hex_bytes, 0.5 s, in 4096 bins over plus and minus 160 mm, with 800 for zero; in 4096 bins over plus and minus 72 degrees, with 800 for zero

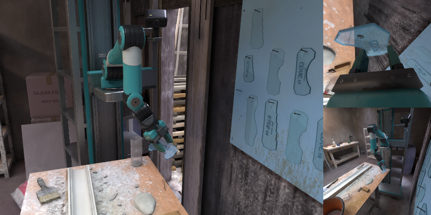R 22 479 1065, 54 84 7, 58 -43 69, 50. Camera 1409, 0 28 96, 100 -1 0

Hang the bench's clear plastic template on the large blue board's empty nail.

5A8BE67F878C7AEBFAACD
